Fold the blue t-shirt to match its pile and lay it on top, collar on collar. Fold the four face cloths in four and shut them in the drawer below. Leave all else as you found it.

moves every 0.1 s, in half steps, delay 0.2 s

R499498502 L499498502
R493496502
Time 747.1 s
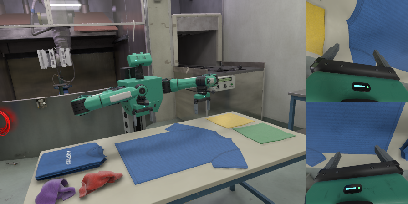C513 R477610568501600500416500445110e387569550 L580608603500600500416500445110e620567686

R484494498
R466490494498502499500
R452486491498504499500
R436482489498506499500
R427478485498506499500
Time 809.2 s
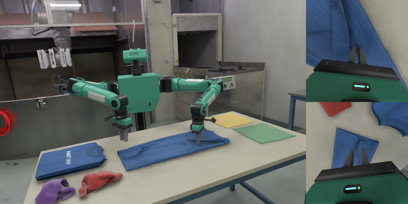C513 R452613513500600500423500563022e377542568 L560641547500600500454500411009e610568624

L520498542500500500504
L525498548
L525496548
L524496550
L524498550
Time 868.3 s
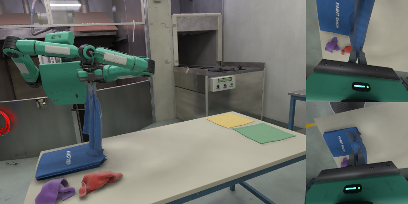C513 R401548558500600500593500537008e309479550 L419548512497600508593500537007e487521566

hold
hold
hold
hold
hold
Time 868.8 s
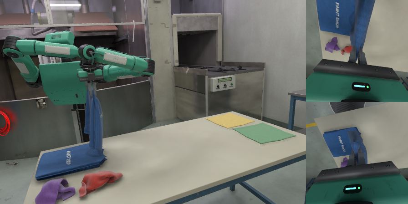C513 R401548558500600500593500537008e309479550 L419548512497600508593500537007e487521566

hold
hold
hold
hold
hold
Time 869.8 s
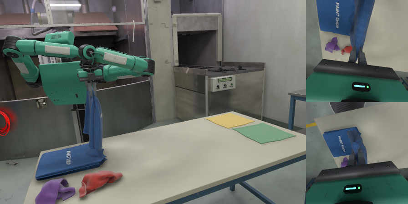C513 R401548558500600500593500537008e308481548 L419548512497600508593500537007e487521566

Re504560472 L497498503
R500500504e506550479 L499498504
R504502506e512528492 L504500506
R512506509e517514500 L512506509
R519512512 L521514512
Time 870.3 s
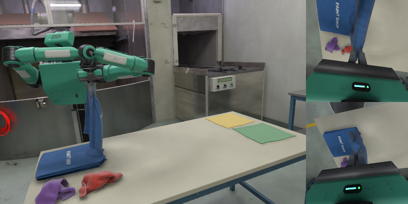C513 R401548558500600500593500537008e309493542 L419548512497600508593500537007e488521567

R527520514499502502500 L527520514499502502500
R530528516499502504500 L530528516499502504500
R527534514e535532503 L527532514
R515538512499500497500e517536494 L512536509501500498500
R494536504500500494500e494528487 L491534501502500494500
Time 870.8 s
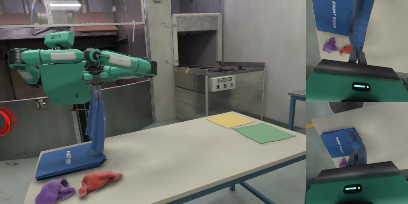C513 R408554561498600500593502536008e318498544 L426554515495600507593502536007e493525575

R470528495503502493500e465524478 L468526494504502491500
R454520491504502489500 L453518489504502489500
R451516488504500489500 L450514485502500488500
R453516489504500489500 L453516489502500488500
R457518490504500491500 L457518490504502491500
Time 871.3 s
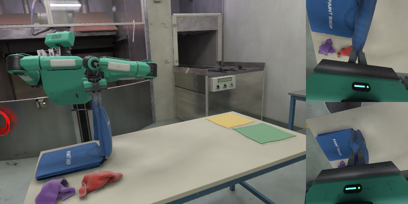C513 R403562560505600502593495536008e308504538 L421562514502599510593495536007e487526566

R457520490504502491500 L457520488504502491500
R455522489504502491500 L457522488504500491500e461494455
R454522487505500491500 L456522487504500491500e459484457
R456522487505500491500 L456522487502500490500e456478458
R457524490504500489500 L457522488502500490500
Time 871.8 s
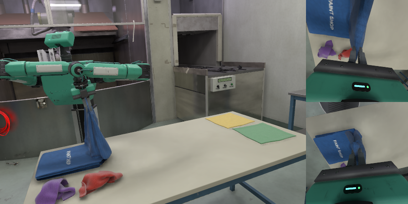C513 R392568556514599505592486535008e291510533 L409568510511598514592485536007e477524554

R457524488504500489500 L457522488504500491500
R457526488504500491500 L457524488504502491500e451488460
R459528489504500491500 L460526487504502491500e448482461
R459526489504502491500 L460526487504500491500e450490464
R459526489504502489500 L459528489504500489500
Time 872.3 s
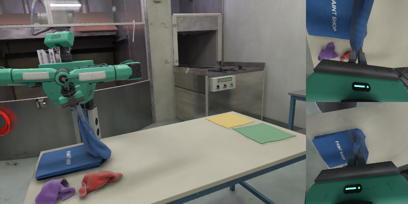C513 R380575552523597509590476535008e274518532 L398575506520597517591476535007e465521543

R459530489504500489500 L459528489502500488500
R461530490504500489500 L461528490502500488500e444494468
R463530490504500489500 L464530488504500491500e439486468
R463530490504500489500 L464530488504502491500
R463532490504500489500 L464532488502502488500
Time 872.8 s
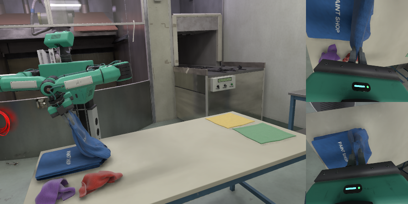C513 R370584548532594512588466534008e258528533 L388584502529594520587465534007e451520535

R464534488504500489500 L466534489502500488500
R466534489504500489500 L466532489504500489500
R467536492506500489500 L467534490504500489500e439514479
R467536492506500489500 L467536492504500489500e431506478
R467536490504502489500 L467534490502500488500e432500483
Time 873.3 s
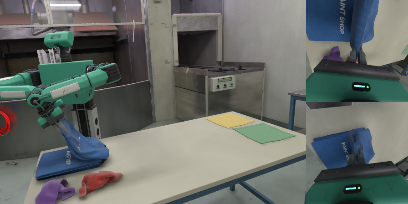C513 R361593544541590516584456533008e244539538 L378593498538589524584456532007e435524528

R469536491502502488500 L469534491502500490500e432512483
R469538492504500489500 L469536491504502491500e437526487
R471534491504500489500 L472536489504502489500
R473540492504500489500 L473540492504500489500
R473538492504500489500 L473538492502500488500
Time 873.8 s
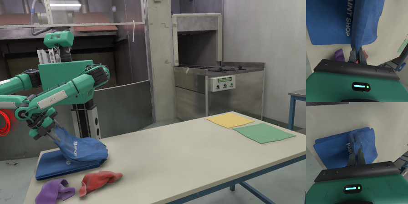C513 R352604541550584519579446530008e232549545 L369603495547584527579447530007e418528524

R473540492504500489500 L473538492502500488500
R475540493505500487500 L473538492504500489500
R475540493505500487500 L477540493505500487500
R477538493504500489500 L479540494504502489500
R482534496504500491500 L481534495502502490500
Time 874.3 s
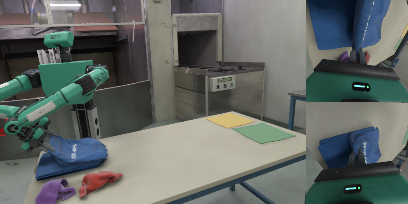C513 R344615538559577523572437528008e223559554 L362615492555577531572437528007e402538523

R486528497503502493500 L487526495501500492500
R492520499502500494500 L492520499502500494500
R496512500501500496500 L496510500501500496500
R497504501 L499504502
Le487500501
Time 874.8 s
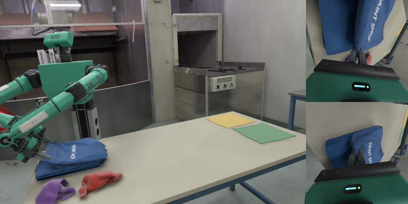C513 R340623536564572525567431526008e220565559 L357623490561572533567431526007e391546525

hold
hold
hold
hold
R506498502 L506498502
L506498500
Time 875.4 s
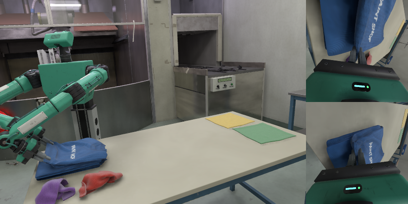C513 R340623536565572525567431526008e220565559 L357623490561572533567431526007e390545525

R506498502
hold
hold
hold
R498500499 L501500503
R496500499501500498500 L498502499501500498500
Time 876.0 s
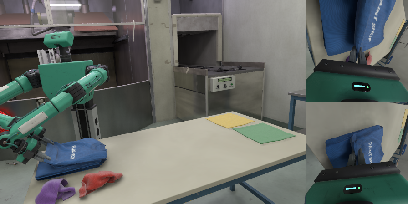C513 R340623536565572525567431526008e221565558 L358623490561572533567431526007e391545525

R492502499 L493502497
R488504498501500498500 L488502498501500498500
R485504494501500496500 L485502494501502496500
R483506494 L483504494
R482506496501500498500 L483504494501500498500
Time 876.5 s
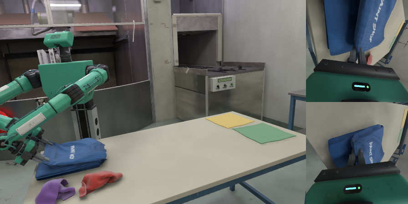C513 R337624535566571525566429526008e219566560 L355624489563571533566429526007e385548527

R487504495501500498500 L487504495
R491502496501500498500 L493502497499500497500
R496500499 L496500500
hold
hold
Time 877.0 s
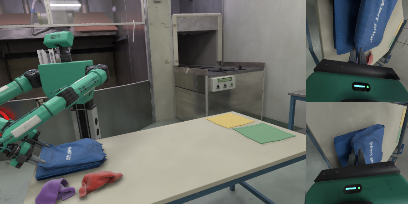C513 R334626533567570526565428525008e217567563 L351626487564570534565428526007e378551529

R501498503
hold
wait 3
R501504503 L504502501
R501508503 L502508501
R501510503 L501510503
